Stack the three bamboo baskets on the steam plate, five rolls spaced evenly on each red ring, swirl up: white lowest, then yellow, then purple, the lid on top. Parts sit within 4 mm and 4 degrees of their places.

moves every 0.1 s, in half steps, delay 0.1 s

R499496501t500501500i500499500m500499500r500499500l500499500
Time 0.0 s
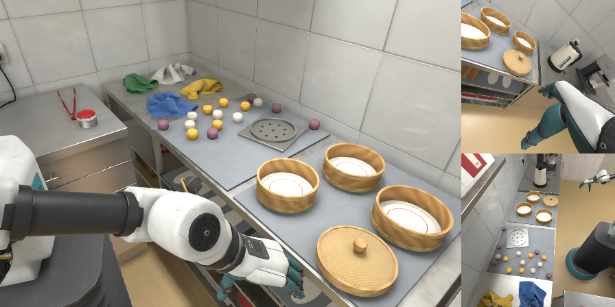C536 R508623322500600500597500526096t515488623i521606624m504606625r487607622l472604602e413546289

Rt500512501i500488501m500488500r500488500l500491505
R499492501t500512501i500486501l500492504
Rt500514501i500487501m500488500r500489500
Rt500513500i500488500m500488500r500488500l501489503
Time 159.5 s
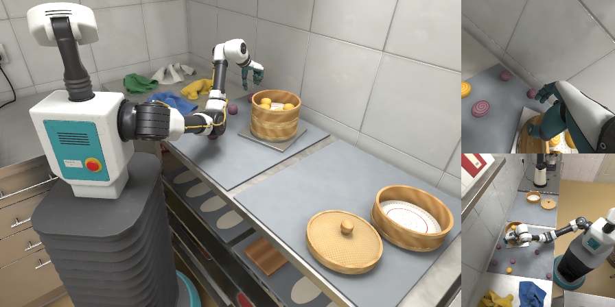C536 R520643583506600506571492570053t515513624i523581625m506582625r490540566l478539560e476652510

R427554580
R428554582501500499500
R427556580
R429558579
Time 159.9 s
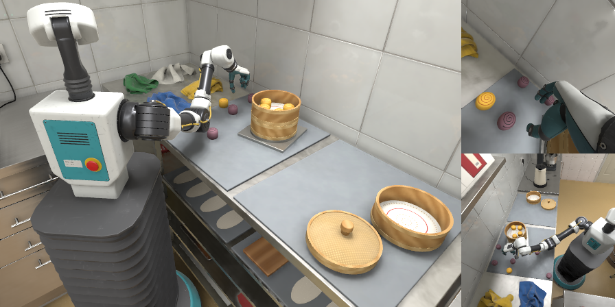C536 R505656601506600506571492570053t515513624i523581625m506582625r490540566l478539560e459651518

R430560574
R439560566
R455552548
R471540530
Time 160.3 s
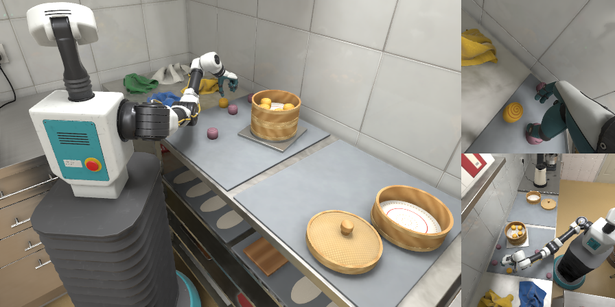C536 R493667614506600505571492570053t515513624i523581625m506582625r490540566l478539560e451647522

R485522514
R494508503
hold
hold
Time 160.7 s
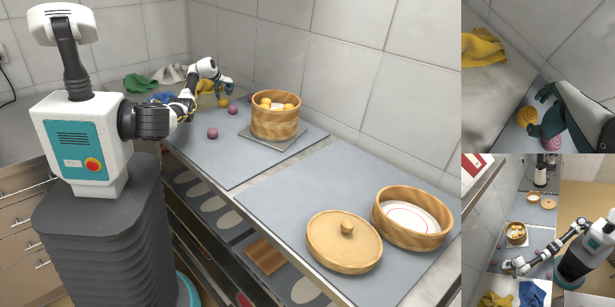C536 R490673619506600506571491570053t515513624i523581625m506582625r490540566l478539560e449645523

hold
R497508497t500497500i500503500m500502500
R496520496
R496534493
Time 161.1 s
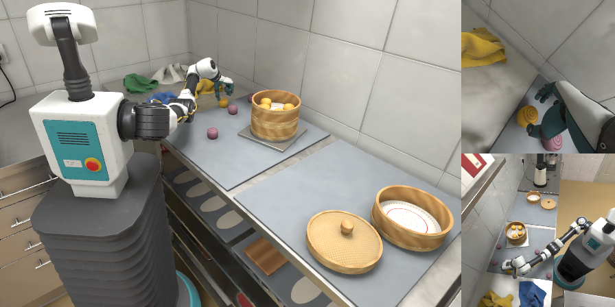C536 R490675619506600506571491570057t515511624i524583625m506583625r490540566l478539560e449646522

R496536496
R497532497
R497520497
R497508497
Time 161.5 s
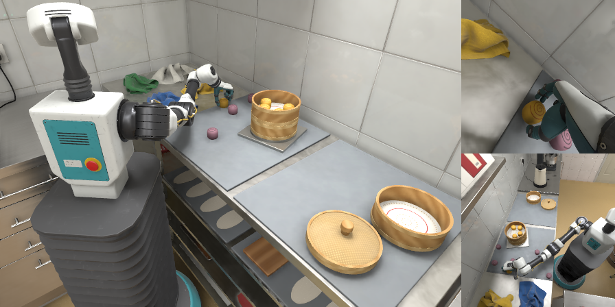C536 R490682618506600506571491570058t515510624i524584625m506583625r490540566l478539560e449648521

hold
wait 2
R497498497t500506500i500495500m500495500
hold
Ri500495500m500495500
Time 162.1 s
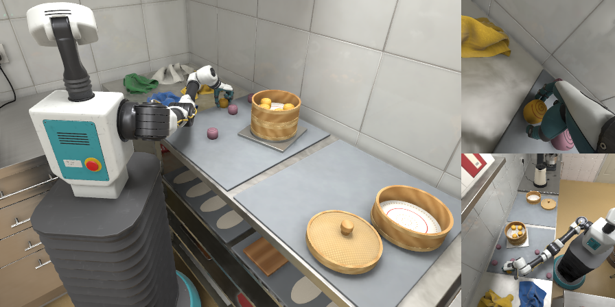C536 R490682618506600506571491570053t515513624i524581625m506581625r490540566l478539560e449649521

R499498499t500504500i500495500m500496500
Rt500504500i500495500m500496500
Ri500496500m500496500
Rt501500500i500501500m500501500
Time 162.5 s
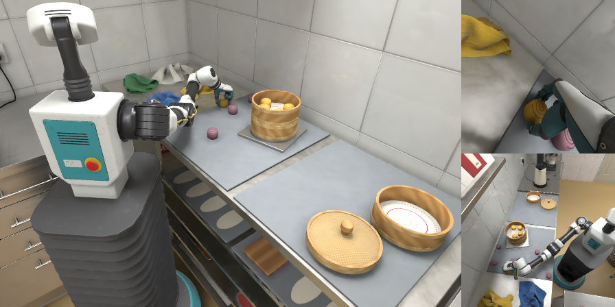C536 R490683619506600506571491570045t515516624i524576625m506577625r490540566l478539560e449648521

Rt501505500i500499500m500499500r500500499l501500499
Rt501506500i500498500r500500497l501500497
R499494496i500496500m500497500
R499484496t500505499m500496499r500500497l501500497
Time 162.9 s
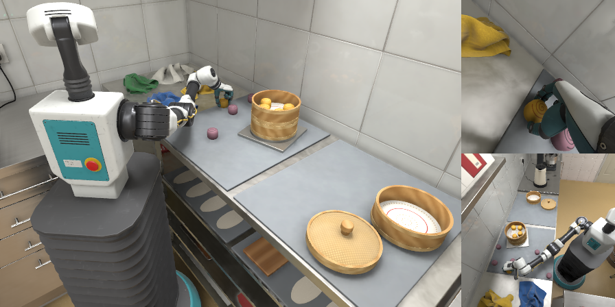C536 R490683619506600506571491570043t515518624i524576625m506576625r490540565l479539558e449648521

R497468497t500506499i499495499m500495499r500500497l501500497
R497446497
R499430496500502500500r500501498l500501498
R509426486500508500500
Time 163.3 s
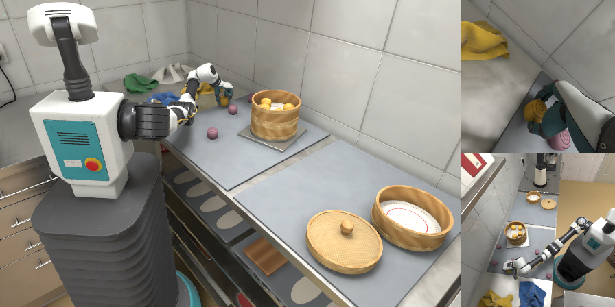C536 R490676618506600506571491570041t515518624i523574625m506574625r490540561l479539555e449646522

R523430475500514500500
R542432460500524500500i500498500m500498500r500501499l500501499
R559430449500534500500
R570432440500540500500
